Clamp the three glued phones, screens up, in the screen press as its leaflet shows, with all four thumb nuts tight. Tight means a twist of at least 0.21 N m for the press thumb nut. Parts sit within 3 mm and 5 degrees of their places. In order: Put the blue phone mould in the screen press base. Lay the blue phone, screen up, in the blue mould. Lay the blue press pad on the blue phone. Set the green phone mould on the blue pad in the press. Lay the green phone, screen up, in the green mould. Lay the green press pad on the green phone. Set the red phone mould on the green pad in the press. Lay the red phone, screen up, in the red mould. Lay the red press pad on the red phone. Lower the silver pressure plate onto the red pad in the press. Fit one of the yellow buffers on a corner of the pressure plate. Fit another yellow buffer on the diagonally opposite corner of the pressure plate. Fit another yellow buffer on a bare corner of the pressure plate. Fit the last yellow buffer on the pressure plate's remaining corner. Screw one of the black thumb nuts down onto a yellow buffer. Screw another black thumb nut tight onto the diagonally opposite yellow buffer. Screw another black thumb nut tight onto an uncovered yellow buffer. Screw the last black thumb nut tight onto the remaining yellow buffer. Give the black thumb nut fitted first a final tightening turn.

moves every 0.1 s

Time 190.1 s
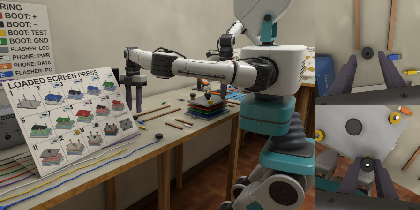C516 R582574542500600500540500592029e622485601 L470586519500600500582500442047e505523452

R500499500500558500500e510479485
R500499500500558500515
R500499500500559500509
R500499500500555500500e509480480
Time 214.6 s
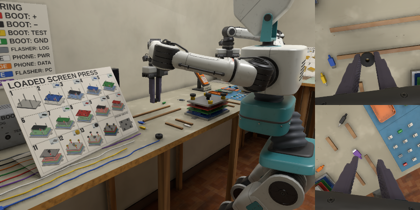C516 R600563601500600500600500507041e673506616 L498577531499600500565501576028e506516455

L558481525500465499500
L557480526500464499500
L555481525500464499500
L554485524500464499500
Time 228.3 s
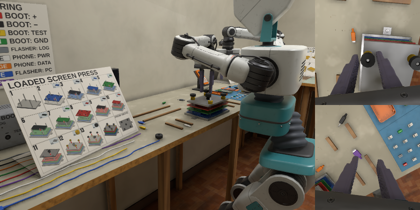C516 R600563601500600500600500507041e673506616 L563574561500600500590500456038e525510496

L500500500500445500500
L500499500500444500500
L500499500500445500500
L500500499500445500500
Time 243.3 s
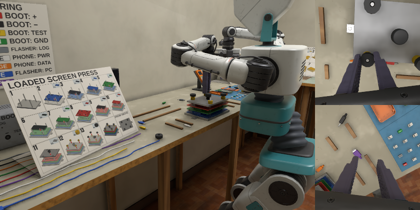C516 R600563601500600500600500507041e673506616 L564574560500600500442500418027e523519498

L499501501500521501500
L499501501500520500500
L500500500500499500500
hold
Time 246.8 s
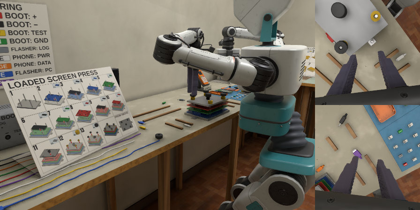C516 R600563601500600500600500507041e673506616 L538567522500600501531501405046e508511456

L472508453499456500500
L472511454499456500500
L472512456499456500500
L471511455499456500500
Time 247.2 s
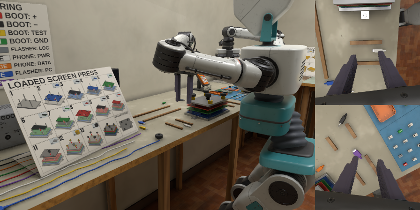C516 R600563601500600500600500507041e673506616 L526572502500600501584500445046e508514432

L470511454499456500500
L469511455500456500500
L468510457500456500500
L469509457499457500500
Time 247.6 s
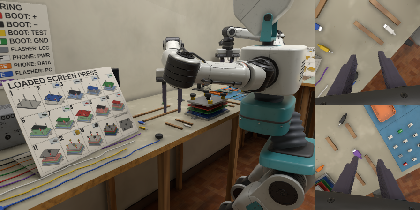C516 R600563601500600500600500507041e673506616 L514576484500600501600499501046e515522409

L470509458499457500500
L473512461499461500500
L478516467499467501500
L486520479499479501500
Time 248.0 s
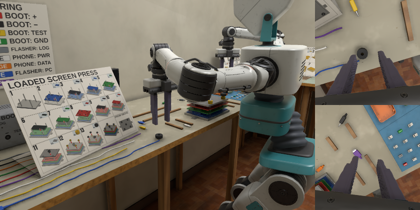C516 R600563601500600500600500507041e673506616 L501582466500600501580499561046e524528396

L494520491499491500500
L498512497499497500500
hold
hold
hold
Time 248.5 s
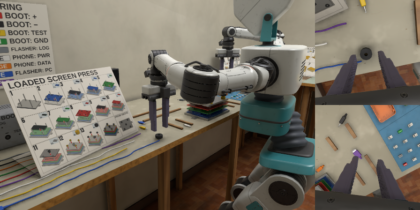C516 R600563601500600500600500507041e673506616 L500587464501600500576500564046e526529394

L499508499500492501500
L498516497500486501500
L499519497500490500500
L499517499501496500500
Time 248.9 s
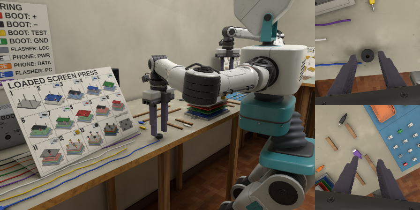C516 R600563601500600500600500507041e673505616 L500591464500600500568500573046e526530394

L500512500
L500507500500500500476
hold
hold
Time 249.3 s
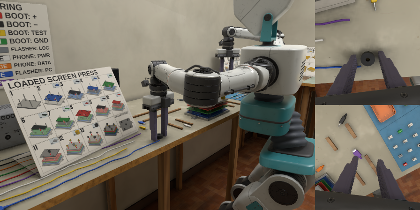C516 R600563601500600500600500507041e673505616 L500596463500600500566500575046e527531393

hold
hold
hold
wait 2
L500490500
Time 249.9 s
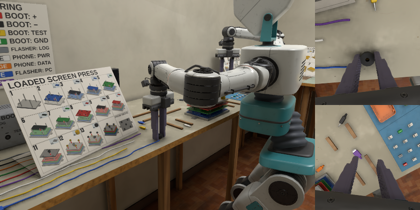C516 R600563601500600500600500507041e673505616 L500596464500600500567500575029e527531393

L502480501500499500500
L510471510500494500500e495491507
L521467521500488500500e488486515
L531473531499481500500
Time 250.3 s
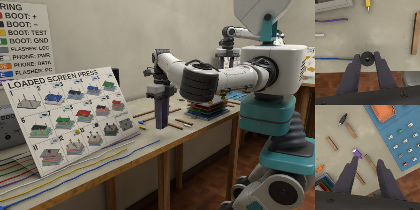C516 R600563601500600500600500507041e673505616 L504584468499600501559500581029e524527396

L538481538500476499500
L542485542501475499500
L546485543501474499500e478477543
L547484542500474499500e480473548
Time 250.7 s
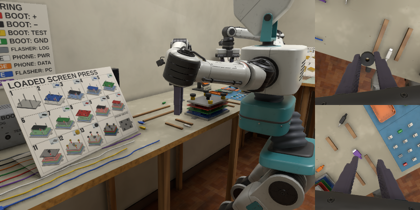C516 R600563601500600500600500507041e673505616 L522576486499600500525500597029e514519412

L545484541500474499500e485470550
L544485541501474499500e491470553
L543485541501473499500e497470555
L544485543501473499500e503469558
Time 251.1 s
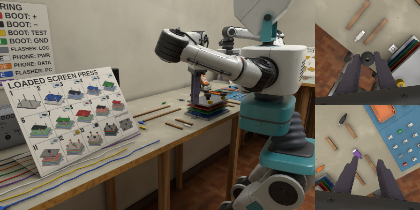C516 R600563601500600500600500507041e673506616 L542570503499600499486500599029e510505436

L544486543501475499500e510469558
L539493536501479499500
L531501528501483499500
L520505518502489499500
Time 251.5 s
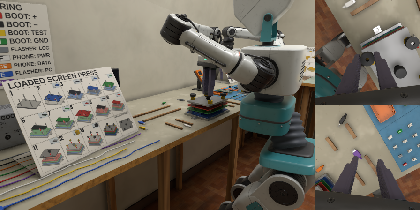C516 R600563601500600500600500507041e673506616 L557566517499600499458500591029e515494459

L511507510501494499500
L505506505501497499500
L502504503501498499500
hold
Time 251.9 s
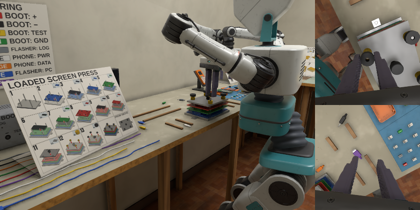C516 R600563601500600500600500507041e673506616 L561569521500600500450500586029e516494462

hold
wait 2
L499501500
L499502500
L500504500
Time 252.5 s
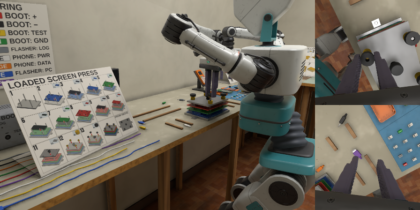C516 R600563601500600500600500507041e673506616 L561569521500600501449500586029e516494462

L500504500
L500504500
L500504500
L500500500
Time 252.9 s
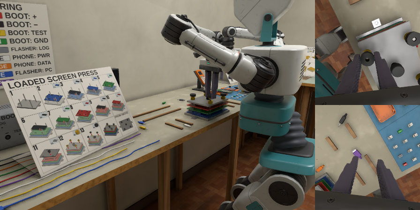C516 R600563601500600500600500507041e673506616 L561571521500600501449500586029e515495462

hold
hold
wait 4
L500500499
L500501499
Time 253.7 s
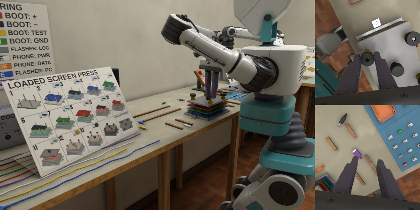C516 R600563601500600500600500507041e673506616 L561570521500600500449500586029e515495462

L501501499
L501502500
L500504500
L500505500
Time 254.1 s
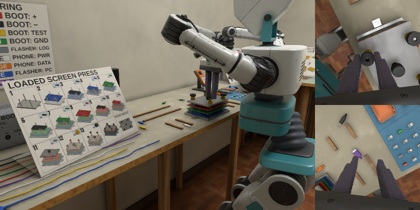C516 R600563601500600500600500507041e673506616 L561571521500600501449499586029e515495462

L500505500
L500505500
hold
L500500500
hold
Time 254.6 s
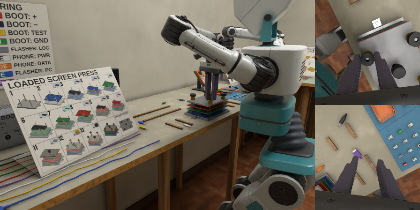C516 R600563601500600500600500507041e673506616 L561573521500600501449500586029e515495463

hold
hold
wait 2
L500500499500504500500
L500500499499525500500
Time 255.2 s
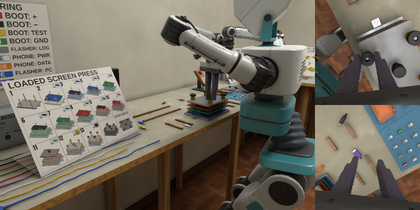C516 R600563601500600500600500507041e673506616 L561573521500600501456500590029e515496463

L500500499499547500500
L500500499500557500500
L499500499500559500500
L499500499500559500500
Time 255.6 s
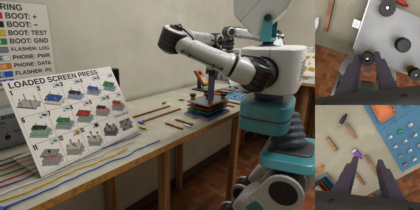C516 R600563601500600500600500507041e673506616 L561573521500600500539500592029e512503465

L499500499500559500500
L499500499499559500500
L499499499499559500500e497513505
L499499499500559500500
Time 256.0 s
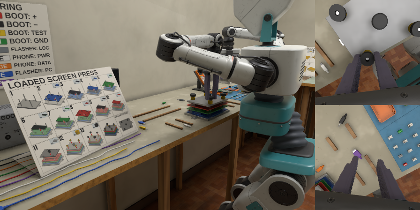C516 R600563601500600500600500507041e673506616 L561573521500600500596500527029e510510467

L499499499500558500500
L499499500500558500500
L499499500500559500500
L499500500500559500500e499511504
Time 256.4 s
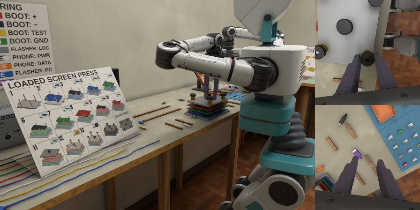C516 R600563601500600500600500507041e673506616 L561573521500600500581500442029e508517469

L499500500500559500500e499507502
L499500500500559500500e500500500
L499500500500559500500
L499500500500559500500e501498500
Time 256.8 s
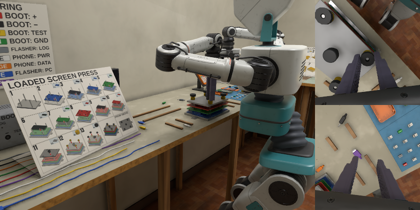C516 R600563601500600500600500507041e673506616 L561573521500600500517500401029e508519469

L499499500500559500500e501495499
L500499500500559500500
L500499500500559500500e501498501
L500499500500559500500
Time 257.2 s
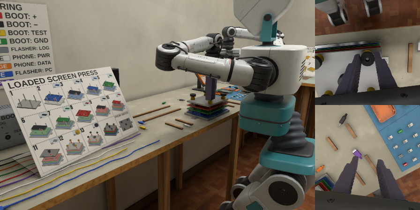C516 R600563601500600500600500507041e673506616 L561573521500600500425500434029e508519469

L500499500500559500500e501497500
L500500500500559500500e501495499
L500500499500558500515
L500500499500559500509
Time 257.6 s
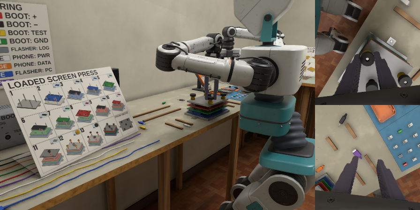C516 R600563601500600500600500507041e673506616 L561573521500600500401500517029e508519470

L500500499500551500500
L500500499500509500500e500500500
L500501499500465500500
L500500500500445500500
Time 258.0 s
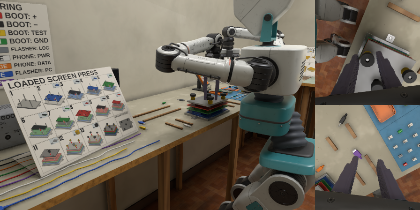C516 R600563601500600500600500507041e673506616 L561573521500600500401500511038e508520470

L500500500500441500500
L500501500500441500500e502485495
L500501500500441500500
L500500500500441500500
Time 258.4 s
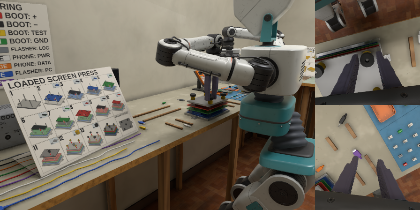C516 R600563601500600500600500507041e673506616 L561573521499600500430499429038e509514468

L499500500500441500500e503485495
L500500500500441500500
L500500500501442500500
L500500500501442500500e504485494
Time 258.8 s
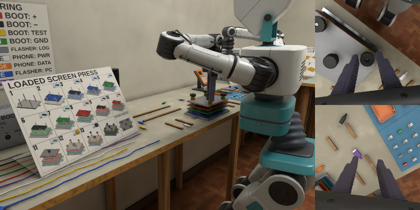C516 R600563601500600500600500507041e673506616 L561573521499600500511500401038e510508466

L500500500500441500500
L500500500500441500500
L501501500500441500500e506483495
L501500500501441500500
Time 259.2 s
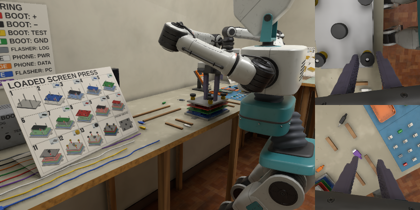C516 R600563601500600500600500507041e673506616 L561574521500600499585500447038e513501464

L500499500501442500500
L499500500500442500500
L499501500500441500500e509481496
L500500500500441500500
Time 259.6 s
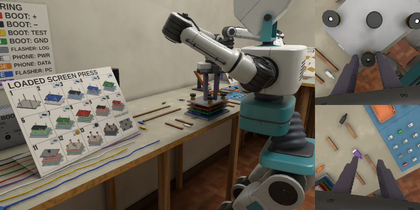C516 R600563601500600500600500507041e673506616 L561574521500600500597500522038e516493462

L500499500500441500500
L500500501500441500500e513481496
L500500500500442501500
L500499500500442501500
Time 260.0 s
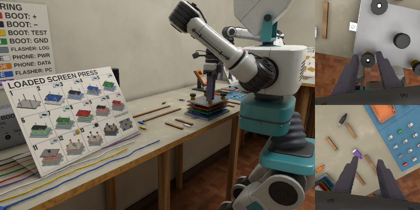C516 R600563601500600500600500507041e673506616 L561574521500600500533500594038e522485461

L500499500500441500485
L499500500500441500500e519479497
L500500499500450500500
L501499500500491500500
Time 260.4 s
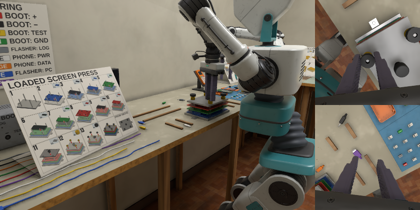C516 R600563601500600500600500507041e673506616 L561574521500600500460500592029e529476460

L501499500500535500500
L501499500500556500500
L501500500500561500500
L502500499500561499500
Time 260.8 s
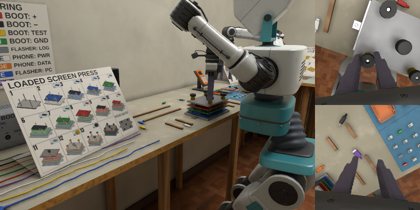C516 R600563601500600500600500507041e673506616 L561574521499600500538500592029e523483461

L502500499500560499500e485519502
L502500498499560499500
L502500498499560500500
L501500497499560500500
